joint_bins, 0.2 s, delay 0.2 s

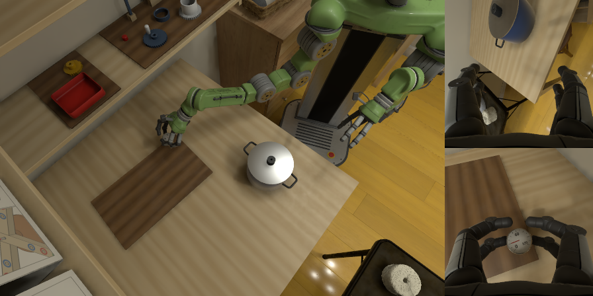R joints 46 19 60 39 24 -82 114, 571 -697 93, 52 -53 -67, -71 -70 0, 18, tips 18 -16 129, 18 18 129, -18 27 130, -18 -26 130. L joints -31 -38 90 108 120 152 137, 392 -4 198, 58 -41 -70, -75 7 -66, 126, tips 18 74 147, 18 -74 147, -18 -74 147, -18 74 147. Torso joints 443. Base. Camera 947 -267 1079, -38 -16 -91, -31 95 -4

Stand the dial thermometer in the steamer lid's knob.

128 137 135 123 133 114 134 35 128 128 128 128 128 128 128 128 128 128 128 128 128 128 128 128 128 128 128 255 128 128 128 128 128 128 128 128 128 128 128 128 128 128 128 128
